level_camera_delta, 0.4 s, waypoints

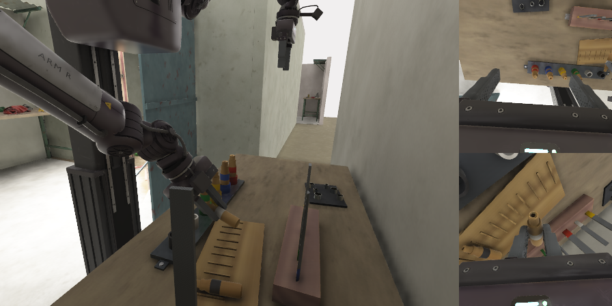R -23 273 466, 57 81 16, 54 -51 67, 23. L 176 -70 792, 0 100 0, -34 0 -94, 110. Base. Camera 379, 1 28 96, 100 -2 0

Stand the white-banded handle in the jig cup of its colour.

R482491517543527511477 L500500500500500500500
